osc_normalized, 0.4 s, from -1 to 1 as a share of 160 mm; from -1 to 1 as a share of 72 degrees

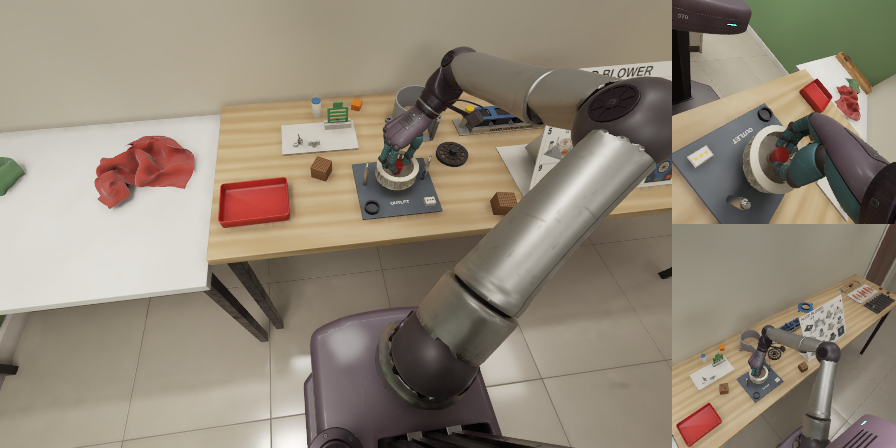R 504 -75 78, 0 0 -100, -34 94 0, 18, tips 14 30 124, 24 63 125, 5 63 124, -10 41 58, -21 41 52. Base. Camera 11 143 647, 51 -6 -86, -13 -99 0

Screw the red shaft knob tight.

[-0.004, 0.001, 0.000, 0.000, 0.001, -0.686, 0.93, 0.008, 0.011, -0.012, 0.000, -0.007, -0.002, 0.001, -0.004, -0.006, -0.002, 0.005, -0.009, -0.002, 0.006, -0.005, 0.000, 0.000, 0.000]
